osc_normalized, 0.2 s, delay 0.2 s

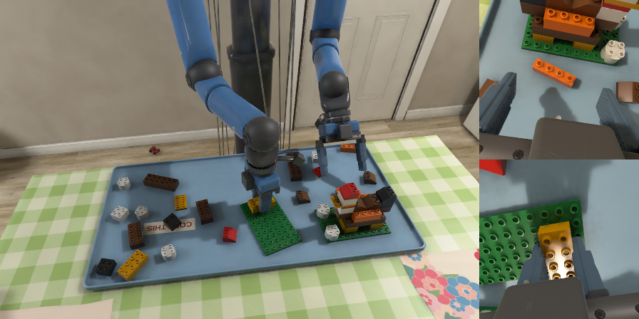R 478 -51 38, 0 0 -100, -96 -30 0, 31. L 423 176 71, 68 3 -73, 5 -100 0, 94. Base. Camera 975 -134 674, -72 5 -69, 10 99 -4

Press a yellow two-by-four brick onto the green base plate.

[0.007, -0.011, -0.019, 0.000, 0.000, 0.000, 1.00, 0.000, 0.000, 0.000, 0.000, 0.000, 0.000, -1.00, 0.000, 0.000, 0.000]
